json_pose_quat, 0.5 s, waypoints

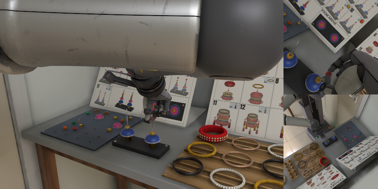R 441 -218 884, 1 14 -99, 99 -13 0, 2, tips 15 28 90, 15 48 91, 6 37 56, -8 35 50. Base. Camera -114 -461 1143, 86 42 -29, 43 -90 -3
{"arm": {"position": [0.441, -0.218, 0.884], "rotation": [0.047, -0.750, -0.657, -0.051], "gripper": 0.002, "thumb": [0.015, 0.028, 0.090], "index": [0.015, 0.048, 0.091], "middle": [0.006, 0.037, 0.056], "ring": [-0.008, 0.035, 0.050]}, "base": [0.000, 0.000, 0.000]}

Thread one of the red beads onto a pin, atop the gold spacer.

{"arm": {"position": [0.441, -0.218, 0.853], "rotation": [0.047, -0.750, -0.658, -0.051], "gripper": 0.000, "thumb": [0.015, 0.031, 0.089], "index": [0.015, 0.045, 0.090], "ring": [-0.008, 0.034, 0.050]}}
